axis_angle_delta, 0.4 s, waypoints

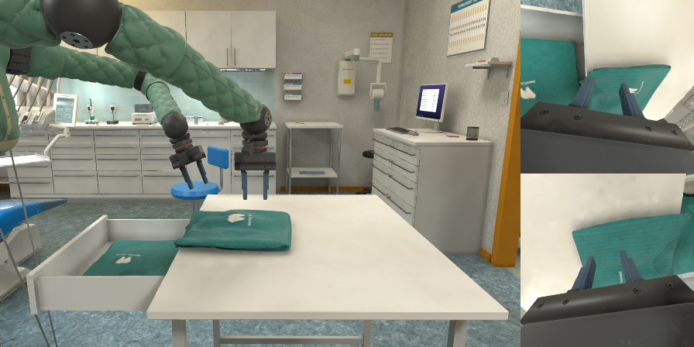R 886 -23 952, 0 -3 -100, -100 -1 0, 44. L 685 248 923, 36 -13 -92, 92 -11 38, 46. Base. Camera 900 -1069 1228, 0 98 -20, 100 0 0

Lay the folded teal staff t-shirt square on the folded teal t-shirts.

right position: 3.6 0.3 -3.4; rotation: 0.53 0.02 -0.85 1.6
left position: 14.9 -4.3 0.1; rotation: 0.28 0.92 0.26 16.0
base: 0.0 0.0 0.0
